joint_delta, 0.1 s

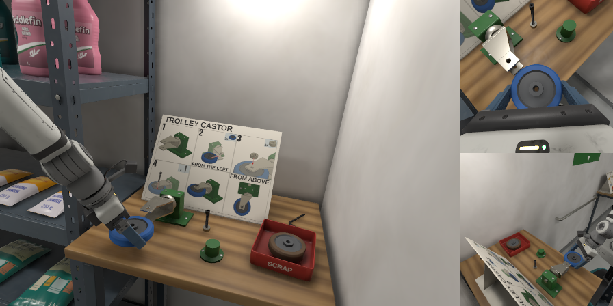R joints -6 5 140 -66 13 -93, 483 -4 65, 50 -16 -85, -31 -95 0, 98. Torso joints 423. Base. Camera 148 -485 469, 79 53 -32, 58 -81 10

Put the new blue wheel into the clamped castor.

R496509485519505484490
